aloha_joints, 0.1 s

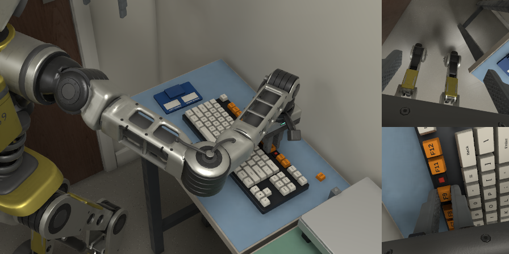R joints -40 78 39 94 -99 89 115, 319 -549 36, 1 0 -100, -88 48 -1, 16. L joints 102 13 -82 92 102 -100 80, 402 -2 206, 0 0 -100, 0 -100 0, 110. Torso joints 390. Base. Camera -492 -780 1025, 58 33 -75, 50 -87 0
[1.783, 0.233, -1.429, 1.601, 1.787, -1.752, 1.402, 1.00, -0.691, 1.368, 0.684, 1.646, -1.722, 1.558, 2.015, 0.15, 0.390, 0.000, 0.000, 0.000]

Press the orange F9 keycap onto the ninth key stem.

[1.784, 0.225, -1.429, 1.586, 1.788, -1.756, 1.397, 1.00, -0.693, 1.370, 0.658, 1.633, -1.712, 1.528, 2.008, 0.06, 0.388, 0.000, 0.000, 0.001]
